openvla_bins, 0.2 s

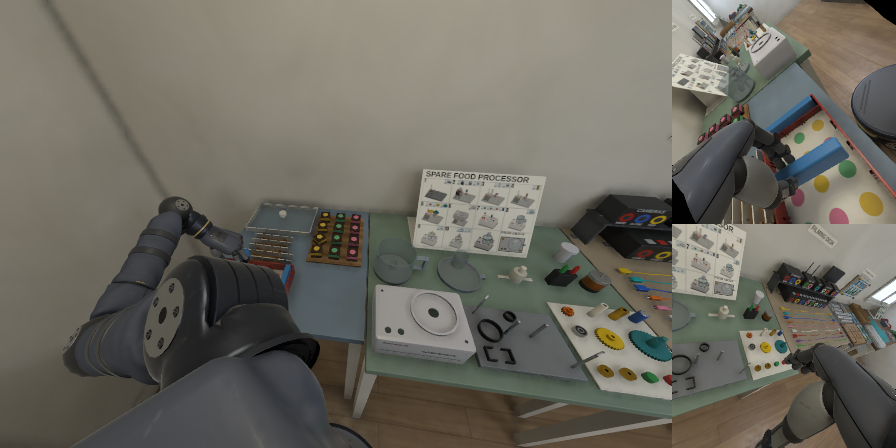R 489 179 262, 0 75 66, 81 -39 44, 96, tips 15 -12 123, 21 106 124, 4 106 125, -13 107 122, -28 104 102. L -310 129 686, 1 75 66, -99 -8 10, 14, tips 15 -32 124, 24 -61 126, 6 -61 125, -10 -43 56, -22 -42 51. Base. Head 54 41. Camera 660, 0 -75 -66

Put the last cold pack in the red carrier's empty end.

128 128 128 128 128 128 255 128 128 128 128 128 128 128 128 128 128 128 128 128 128 128 91 128 129 128 128 128 2 128 128 128 128 128 128 128 128 128 128 128 128 128 128 128 128 128 128 128 128
